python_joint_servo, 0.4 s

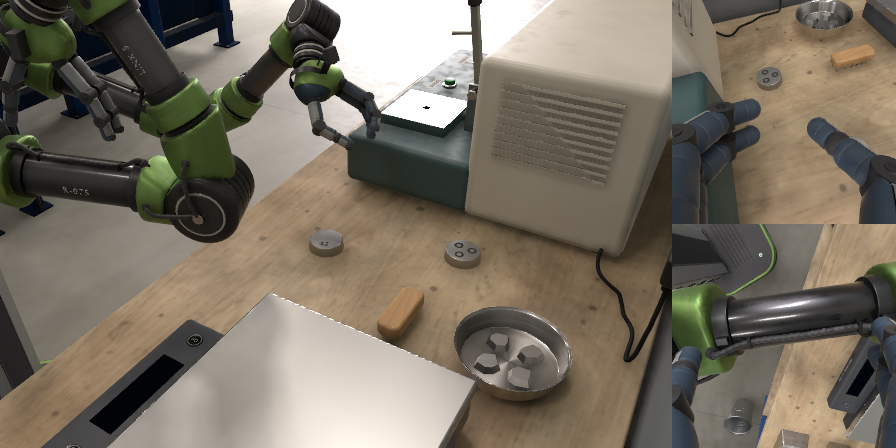R joints 22 78 129 -2 112 1, 250 -284 1181, -3 1 -100, 91 -41 -3, 126, tips 0 -75 146, 12 74 147, -12 74 147. L joints -23 62 75 64 -108 60, 682 -207 1067, 43 -72 -55, -89 -43 -15, 36, tips 0 27 146, 12 -26 146, -12 -26 147. Torso joints 382. Camera 444 -1104 1541, 17 80 -58, 97 -23 -2
right.servo_j([0.376, 1.358, 2.255, -0.029, 1.948, 0.021])
right.gripper.move(0.126)
right.move_thumb(0.000, -0.075, 0.146)
right.move_index(0.012, 0.074, 0.147)
right.move_middle(-0.012, 0.074, 0.147)
left.servo_j([-0.396, 1.078, 1.302, 1.112, -1.881, 1.043])
left.gripper.move(0.036)
left.move_thumb(0.000, 0.027, 0.146)
left.move_index(0.012, -0.026, 0.146)
left.move_middle(-0.012, -0.026, 0.147)
torso.move(0.382)

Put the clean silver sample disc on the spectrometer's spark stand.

left.servo_j([-0.442, 1.051, 1.347, 1.066, -1.881, 1.106])
left.gripper.move(0.067)
left.move_thumb(0.000, 0.045, 0.146)
left.move_index(0.012, -0.044, 0.147)
left.move_middle(-0.012, -0.044, 0.147)
